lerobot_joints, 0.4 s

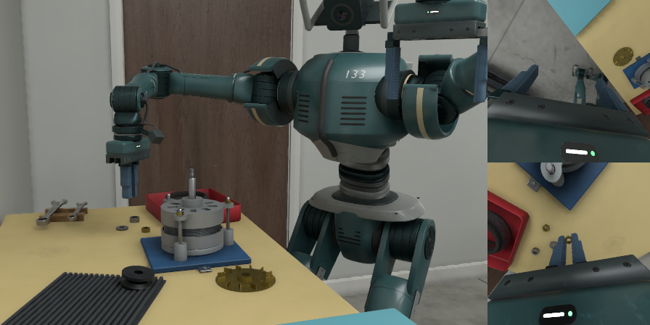R joints 101 64 -106 104 -87 82 -70, 445 -326 112, 1 0 -100, 95 33 1, 12. L joints 141 52 -122 83 -62 104 -154, 455 352 356, 0 0 -100, 0 -100 0, 110. Torso joints 357. Base. Camera 1206 612 381, -77 -61 -17, -62 78 1
{"right_j1.pos": 101.4, "right_j2.pos": 64.3, "right_j3.pos": -106.3, "right_j4.pos": 104.5, "right_j5.pos": -86.9, "right_j6.pos": 82.3, "right_j7.pos": -69.7, "right_grip.pos": 11, "left_j1.pos": 140.9, "left_j2.pos": 52.0, "left_j3.pos": -122.1, "left_j4.pos": 83.1, "left_j5.pos": -62.2, "left_j6.pos": 103.8, "left_j7.pos": -154.0, "left_grip.pos": 100, "t1.pos": 356.5, "forward.pos": 0.0, "left.pos": 0.0, "turn_left.pos": 0.0}

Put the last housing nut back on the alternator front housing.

{"right_j1.pos": 106.2, "right_j2.pos": 61.4, "right_j3.pos": -106.3, "right_j4.pos": 108.7, "right_j5.pos": -83.3, "right_j6.pos": 85.3, "right_j7.pos": -103.4, "right_grip.pos": 0, "left_j1.pos": 141.1, "left_j2.pos": 51.8, "left_j3.pos": -122.1, "left_j4.pos": 82.8, "left_j5.pos": -62.0, "left_j6.pos": 104.0, "left_j7.pos": -154.1, "left_grip.pos": 100, "t1.pos": 354.3, "forward.pos": -0.1, "left.pos": 0.1, "turn_left.pos": 0.0}
